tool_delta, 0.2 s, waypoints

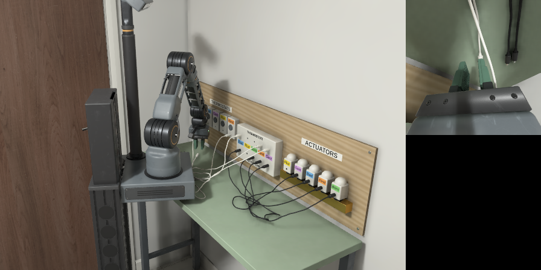R -20 767 1896, 0 100 4, -98 0 19, 22. Base. Camera 837, 0 35 94, 100 0 0

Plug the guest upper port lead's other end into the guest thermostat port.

R500501522 B500500500
